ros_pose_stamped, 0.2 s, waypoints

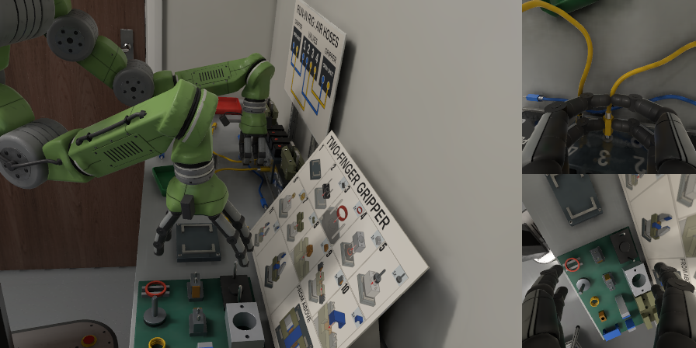R 357 -380 137, 15 4 -99, 85 -52 10, 126, tips 18 -74 147, 18 74 147, -18 74 147, -18 -74 147. L 603 70 31, -2 -17 -99, 17 97 -17, 0, tips 19 9 131, 18 -5 129, -18 -12 129, -18 11 129. Base. Camera 185 -992 642, 34 80 -49, 94 -34 10
right_pose: {position: {x: 0.3575, y: -0.3796, z: 0.1365}, orientation: {x: 0.868, y: 0.490, z: 0.073, w: 0.019}}
right_gripper: {position: 0.1261}
right_thumb: {thumb_x: 0.0184, thumb_y: -0.0738, thumb_z: 0.1467}
right_index: {index_x: 0.0184, index_y: 0.0736, index_z: 0.1467}
right_middle: {middle_x: -0.0184, middle_y: 0.0736, middle_z: 0.1467}
right_ring: {ring_x: -0.0184, ring_y: -0.0736, ring_z: 0.1467}
left_pose: {position: {x: 0.6033, y: 0.0695, z: 0.0311}, orientation: {x: -0.085, y: -0.993, z: 0.086, w: 0.004}}
left_gripper: {position: 0.0000}
left_thumb: {thumb_x: 0.0187, thumb_y: 0.0089, thumb_z: 0.1307}
left_index: {index_x: 0.0184, index_y: -0.0051, index_z: 0.1295}
left_middle: {middle_x: -0.0184, middle_y: -0.0122, middle_z: 0.1292}
left_ring: {ring_x: -0.0184, ring_y: 0.0109, ring_z: 0.1293}
base: {forward: 0.0000, left: 0.0000, turn_left: 0.000}

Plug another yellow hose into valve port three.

right_pose: {position: {x: 0.3574, y: -0.3799, z: 0.1364}, orientation: {x: 0.868, y: 0.490, z: 0.073, w: 0.019}}
left_pose: {position: {x: 0.6077, y: 0.0687, z: 0.0327}, orientation: {x: -0.087, y: -0.993, z: 0.084, w: 0.002}}
left_thumb: {thumb_x: 0.0188, thumb_y: -0.0105, thumb_z: 0.1158}
left_index: {index_x: 0.0184, index_y: 0.0208, index_z: 0.1073}
left_middle: {middle_x: -0.0184, middle_y: 0.0147, middle_z: 0.1090}
left_ring: {ring_x: -0.0184, ring_y: -0.0151, ring_z: 0.1089}
base: {forward: 0.0001, left: -0.0005, turn_left: 0.000}
